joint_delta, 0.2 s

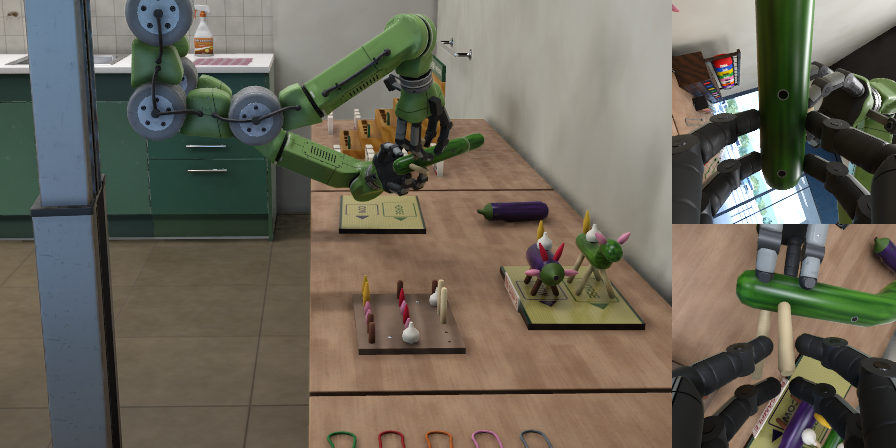R joints 3 -4 77 50 153 137 106, 576 -119 272, 24 39 -89, 81 43 40, 15, tips 18 -15 145, 18 16 146, -18 11 145, -18 -10 145. L joints -3 3 47 17 148 -103 81, 560 -50 230, 21 -91 36, -31 29 91, 28, tips 19 21 145, 18 -23 147, -18 -23 147, -18 21 145. Torso joints 778. Base. Camera 142 -1916 646, 14 95 -27, 99 -14 0

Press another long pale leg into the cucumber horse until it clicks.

R526510522477481533459507t501497501i500503500m500507501r500492501 L500499500500500500499485t500476490i501535484m501534485r500467484 B500500500
